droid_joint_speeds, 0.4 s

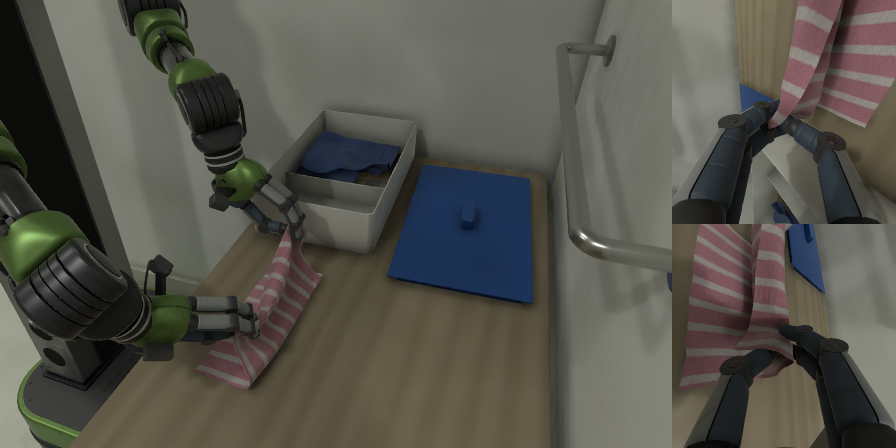R joints 25 2 73 28 -85 -59, 513 -238 78, 61 63 -48, 62 1 79, 0, tips 0 -1 144, 12 3 146, -12 3 147. L joints -42 2 82 -6 -75 42, 500 -46 98, 78 -3 -63, -63 -1 -78, 0, tips 0 -3 142, 12 -5 147, -12 2 143. Torso joints 717. Base. Camera 785 -626 574, -28 76 -58, 94 34 -1

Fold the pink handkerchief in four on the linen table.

[0.08, -0.11, 0.04, 0.03, 0.07, -0.14, 1.00, 0.000, 0.000, 0.000, 0.000, 0.000, 0.000, 0.000, 0.000, 0.000, -0.13, -0.11, -0.01, -0.08, 0.14, 0.16, 1.00, 0.000, 0.000, 0.000, 0.000, 0.000, 0.000, 0.000, 0.000, 0.000, 0.000, 0.000, 0.000, 0.000]
